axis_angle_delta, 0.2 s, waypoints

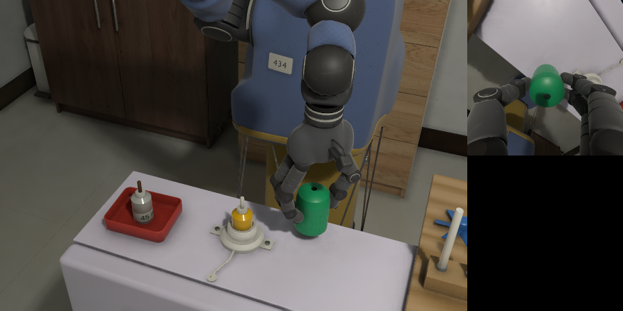R 636 159 998, 0 0 -100, 62 -78 0, 50, tips 0 -36 176, 15 37 178, -15 36 178. Camera 1391 300 1671, -75 -29 -60, -36 93 0

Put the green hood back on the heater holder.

position: 0.6 -1.3 8.5; rotation: -0.16 0.23 -0.96 0.2; gripper: 3.5; thumb: 0.0 2.3 -0.7; index: 0.0 -1.9 -0.5; middle: 0.0 -1.9 -0.4
